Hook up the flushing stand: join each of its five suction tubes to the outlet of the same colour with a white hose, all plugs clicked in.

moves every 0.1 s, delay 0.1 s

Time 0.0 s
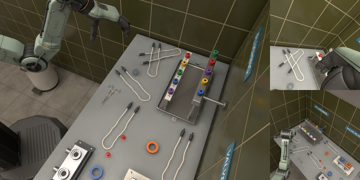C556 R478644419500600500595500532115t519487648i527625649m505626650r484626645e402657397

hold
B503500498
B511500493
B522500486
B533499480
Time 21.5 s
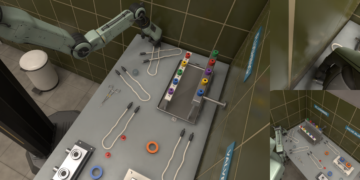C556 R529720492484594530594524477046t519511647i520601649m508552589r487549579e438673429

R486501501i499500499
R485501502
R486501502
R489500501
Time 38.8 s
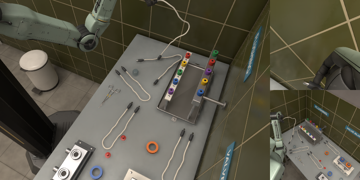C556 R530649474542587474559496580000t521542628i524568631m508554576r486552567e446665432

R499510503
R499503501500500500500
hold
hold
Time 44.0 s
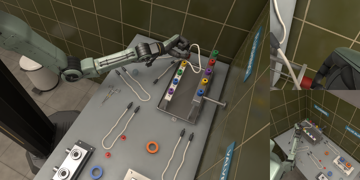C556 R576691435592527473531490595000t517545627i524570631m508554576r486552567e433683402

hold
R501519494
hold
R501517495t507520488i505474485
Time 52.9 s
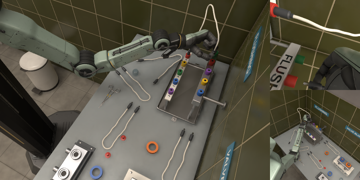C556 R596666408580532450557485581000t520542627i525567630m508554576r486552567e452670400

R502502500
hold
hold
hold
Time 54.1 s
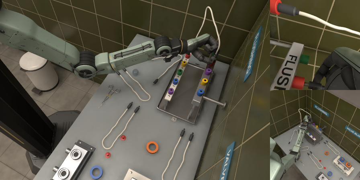C556 R597670408581533452556478580000t520542627i525567631m508554576r486552568e451671399

hold
hold
hold
R500506500
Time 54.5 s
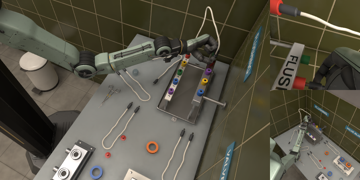C556 R597670408581533452556478580000t520542627i525567631m508554576r486552568e451671399

R500510499
R500513498
R500515497
R500517496
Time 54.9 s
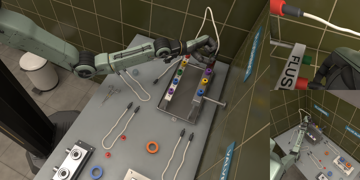C556 R597672408582533453556477580000t519542627i525568631m508554576r486552568e451671399

R499520494
R499524493
R499524493
R499521493
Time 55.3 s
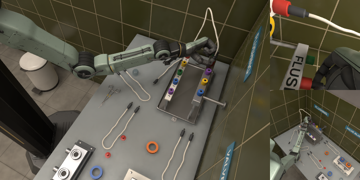C556 R597674407582532453555476580000t517545626i525570632m508554576r486552568e450672399

hold
hold
hold
hold
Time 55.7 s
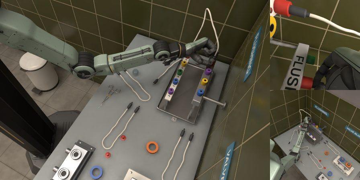C556 R597674407582532453555476580000t517546625i525570632m508554576r486552568e450672398

hold
hold
R501509499t509522488i506470480m500500501r500499501
R501501502t507510495i503483489m500499506r500498505
R501500502t506496502i500501497m500501509r500499507
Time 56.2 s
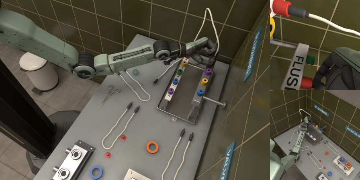C556 R597674407581534453556477580000t517544626i525570632m508553578r486551569e450672399

R501500501t505491503i499507499m500499511r500498509
Rt505491503i498509499m500499508r500498509
R500500502t503493502i498507500r500498508
Rt500498500i499502500
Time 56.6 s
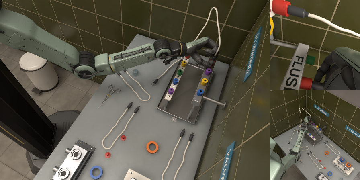C556 R597674407581533452556478580011t523535629i524578630m508552589r486548581e450672399

hold
R500500499r500500499
Rt499501500i500499500
Rt499500500i500500501r500501498
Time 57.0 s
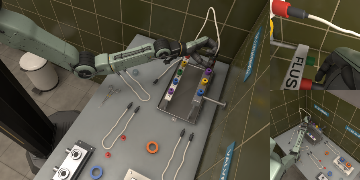C556 R597674408581533452556478580011t522535629i523578630m508552589r486548582e450672399

R496499502i500501500
R490499506t500499500i500500499r500500499
R481498512i500500499
R474496516
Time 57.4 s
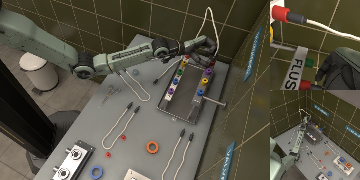C556 R593673410581534453556478580011t522535629i523578630m508552589r486548580e447674400

R470496518
R468496520t501498500i500502500
R466499518500499502500t500497500i499503500
R465503514500497505500
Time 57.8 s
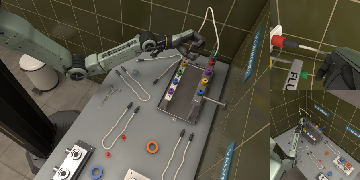C556 R579672419581535453555478580014t522533629i523580630m508552590r486548580e436681402

R464512508501494512500
R464520504502490518500
R465526502502488522500i500500501
R468528503502487523500
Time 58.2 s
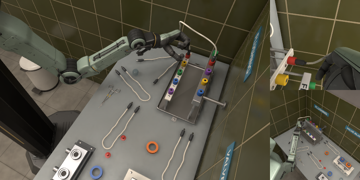C556 R562680422576554464548489587016t522532629i523581630m508552590r486548580e430685400

R470529506503487524500
R472528508503487524500
R475527511503487525500i500500499
R477527514503487526500
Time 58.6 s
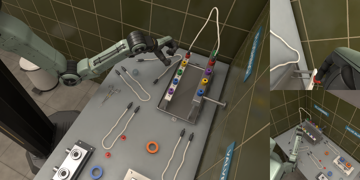C556 R549694426558579480532500595016t522532629i523581631m508552590r486548580e433683398

R479525519503487526500
R481524523503487526500
R483522526503487526500
R484520528503487526500
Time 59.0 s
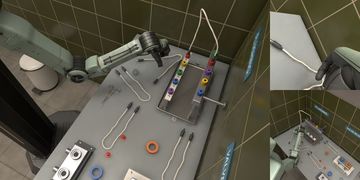C556 R539705436528596492512504599016t522532629i523581630m508552590r486548580e444676399

R486517527503489523500
R487514526503490521500
R486513524502491519500
R484514521501492517500
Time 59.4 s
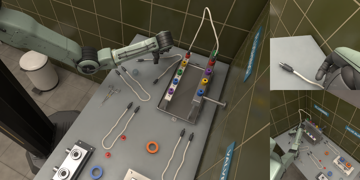C556 R531712448496600497495502600016t522532629i523581630m508552590r486548580e456665404

R483515516501493515500
R484514509501496510500
R487511504501498505500
R492506501
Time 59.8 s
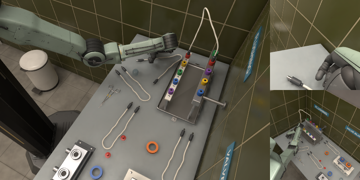C556 R524718453480598498487500599016t522532629i523581630m508552590r486548580e460661407

hold
hold
hold
R493503501
R486506501
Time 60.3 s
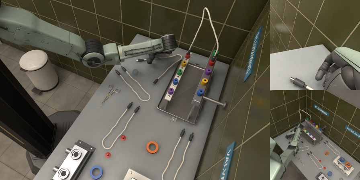C556 R523719453480598498487500599016t522532629i523581630m508552590r486548580e458663407

R483511502499500500500
R485515502
R489517501
R495515500
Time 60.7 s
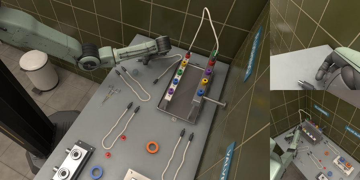C556 R516724454480598497487501599016t522532629i523581630m508552590r486548580e452669407

R498509499
hold
R500500500
Rt500501500i500499500
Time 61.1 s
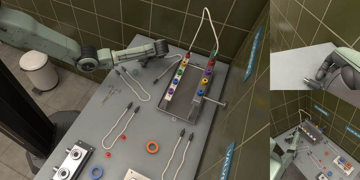C556 R515727454480598497487501599016t522532629i523581630m508552590r486548580e452669407

Rt500505500i500496500
hold
Ri500495500
Ri500495500
Rt500501500
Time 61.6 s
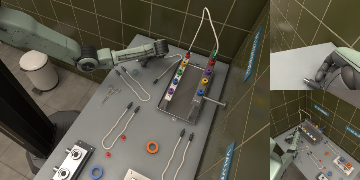C556 R515727454480598497487501599009t522536629i523576630m508552589r486548580e452669407

Rt500502500i500495500
Rt500502500i500495500
R500500500500499500500t500503500i500495500
Rt500503500i500495500
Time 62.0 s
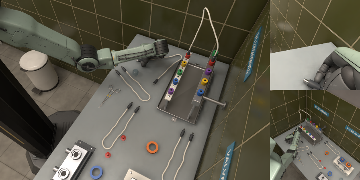C556 R515727454480598497487500599004t522538628i524571631m508552589r486548580e452669407

Rt501503498i501495497r500500499
Rt502515492i503485491m500500497r500500497
Rt503525485i505477483m500500496r500500496
Rt504527483i506475482m500500496r500500496
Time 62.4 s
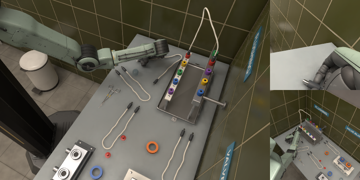C556 R515727454480598497486501599000t522540627i525568629m508552588r486548578e452669407

Rt505529483i506474482m500500496r500500496
Rm500500496r500500497
Rm500500496r500501497
Rm500500496r500501497
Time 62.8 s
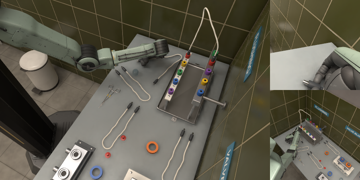C556 R515727454480598497486501599000t522542627i525567630m508552582r486548573e452669407

hold
R500499500m500500496r500501497
R501496500501500499500
R502491500501500498500
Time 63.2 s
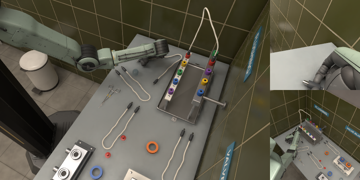C556 R516727454480598497486500599000t522542628i525567630m508552578r486550570e452669407

R503486501501500496500m500502499r500501498
R503482501502500495500
R505475502503500493500
R508466502504500491500
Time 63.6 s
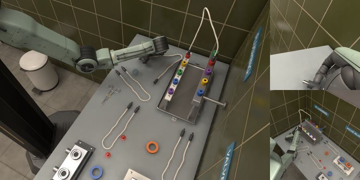C556 R517720454487599500487499599000t522542628i525567630m508554576r486551568e450671406

R511457503504500490500
R512451503505500488500
R513447503505500487500
R512447503505500488500
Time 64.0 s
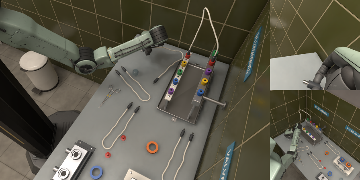C556 R523701456505600506486494599000t522542628i525567630m508554576r486551567e450671405

R513446504505500489500
R514447504505500489500
R514447504504500490500
R514447504504500491500
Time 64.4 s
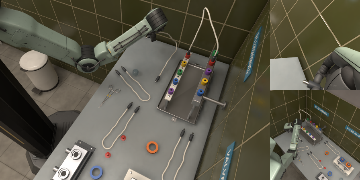C556 R529677458522597514485490598000t522542628i525567630m508554576r486551567e455666406

R514446504504500491500
R514446503503500492500
R514447504503500493500
R515447504502501494500
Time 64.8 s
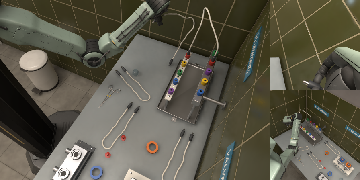C556 R536653459534592518483487598000t522542628i525567630m508554576r486551567e464656407

R514447504502503493500
R510449502504505490500
R495457492505507488500
R480466481505508488500
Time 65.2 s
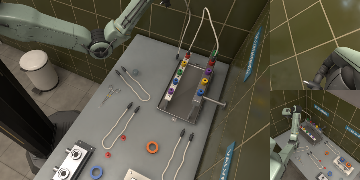C556 R542630461546586520487484598000t522542628i525567630m508554576r486551567e469649408

R471480476504508488500
R467491474504508489500
R464499473504508492500
R460504470503509494500
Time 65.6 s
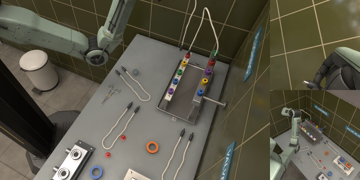C556 R529621450563575519496479598000t522542628i525567630m508554576r486551567e461661402

R458514469503509496500
R461526471503509497500
R472537479502509500500
R485546489500508506500
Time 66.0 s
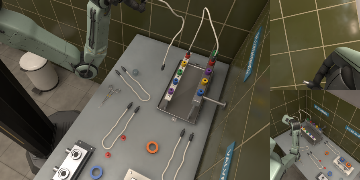C556 R513628437570570513508474596000t522542628i525567630m508554576r486551567e445676396

R495547497498506509500
R500540500497504510500
R501530500497503508500
R500521500498501505500
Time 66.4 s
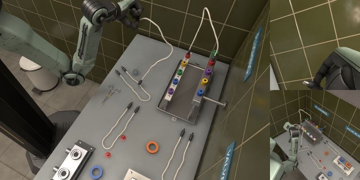C556 R510647435562578506519478596000t522542628i525567630m508554576r486551567e434683397

R499513500
R499505500
R500501500
hold
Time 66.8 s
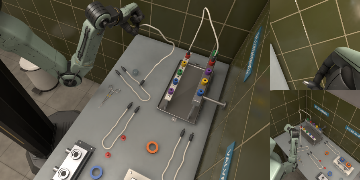C556 R510652435560580505520479596000t522542628i525567630m508554576r486551567e432684397

hold
hold
hold
hold
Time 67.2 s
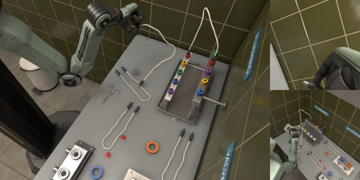C556 R510652435559580505520479596000t522542628i525567630m508554576r486551567e432684397

hold
hold
hold
hold
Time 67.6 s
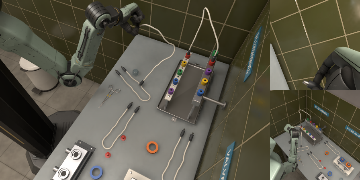C556 R510652435560580505520479596000t522542628i525567630m508554576r486551567e432684397

hold
Rt507528483r500501500
hold
hold
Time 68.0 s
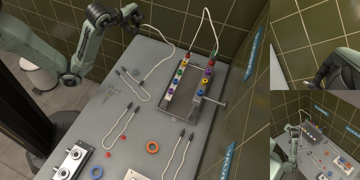C556 R510652435560580505520479596000t522542628i525567630m508554576r486552567e432684397

hold
hold
hold
hold
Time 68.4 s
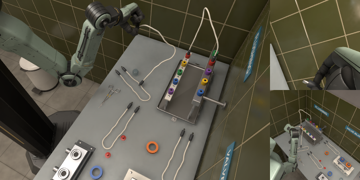C556 R510652435560580505520479596000t523541628i525567630m508554576r486552567e432684397

hold
hold
R506500504
R514500509
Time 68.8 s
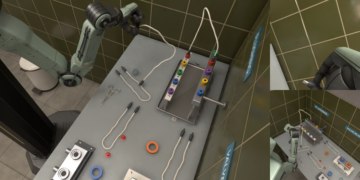C556 R511652436560580505520479596000t523541628i525567630m508554576r486552567e432684397

R523501511500500498500
R531502510499499495500
R538505503497498489500
R542507495496497483500
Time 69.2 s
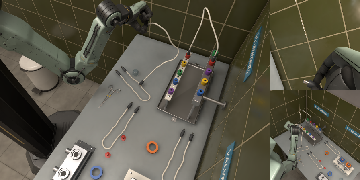C556 R525653439566575504517480597000t523541628i525567630m508554576r486552567e436682399

R543511487495497480500
R542514482494498478500
R541518480494498478500
R540521480494499479500
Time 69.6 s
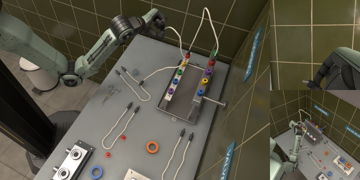C556 R544658433585553502507485599000t523541628i525567630m508554576r486552567e432684395

R539524481494499481500
R539527482495500481500
R536530485495501483500
R532533488496502485500
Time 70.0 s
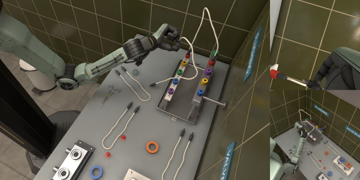C556 R562668425596529499504491600000t524542628i525567630m508554576r486552567e429685393

R525533492497501488500
R517532494498501493500
R509526497499501496500
R504520499
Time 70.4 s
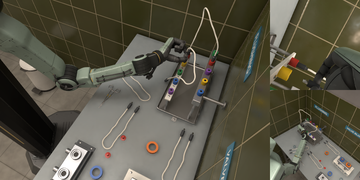C556 R570681423598517497504494600000t524542628i525567630m508554576r486552567e429685392

R501511500
hold
hold
hold
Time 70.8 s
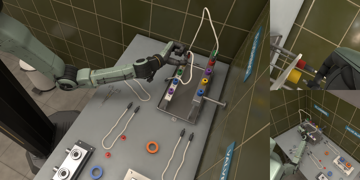C556 R570684423599517497504494600000t524542628i525567630m508554576r486552567e429686392

R499503500498500501500
R499505500496500501500
R499504500
R500503500
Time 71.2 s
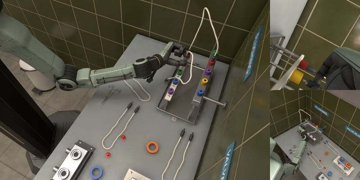C556 R570685423598517496504497600000t524542628i525567630m508554576r486552567e429686392

R500505500
R500506500
R500505500
hold
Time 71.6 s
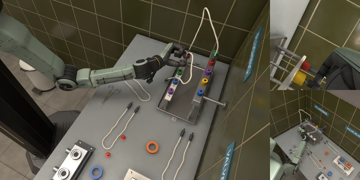C556 R570687423598517496504497600000t523542628i525567630m508554576r486552567e429686393

hold
hold
hold
R500506500
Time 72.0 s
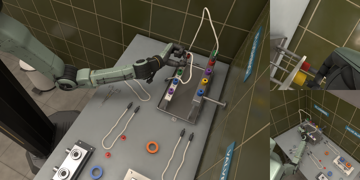C556 R570687423598517496504497600000t523542628i525567630m508554576r486552567e429686393

R500510500
R500513499
R501515498
R501517497
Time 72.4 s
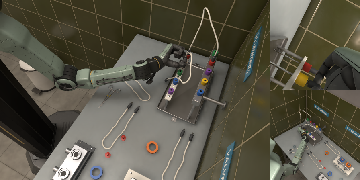C556 R570688423599517496504497600000t522542628i525568630m508554576r486552567e429686392

R501520496t504527483
R502523494
R502524494
R501520494
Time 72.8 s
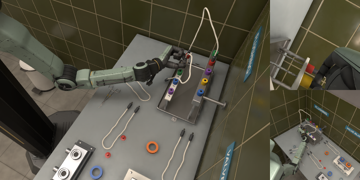C556 R570691422599516497504496600000t518543627i524569631m508554576r486552567e428686392

R502519494
hold
R502518494
hold
R502516494t507520489i505477486
R501509498t502507497i501491496
